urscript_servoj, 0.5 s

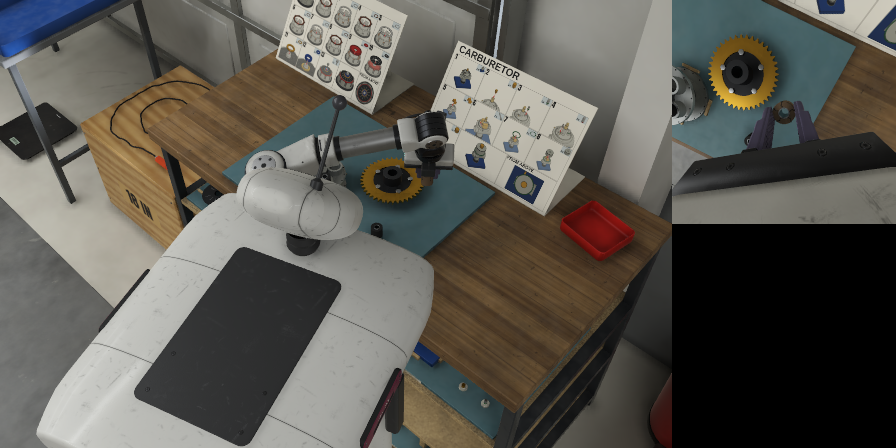R joints -54 99 76 112 97 95 103, 755 2 168, 34 13 -93, 34 -94 0, 28. Torso joints 640. Base. Camera -473 -418 1447, 58 32 -75, 44 -90 -4
servoj([-0.9415, 1.7348, 1.3202, 1.9586, 1.6919, 1.6667, 1.7901])
rq_move(189)
set_torso([0.640])
set_base([0.000, 0.000, 0.0000])

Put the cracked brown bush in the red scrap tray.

servoj([-0.6818, 1.7539, 1.3392, 1.9178, 1.6799, 1.6369, 1.8291])
rq_move(255)
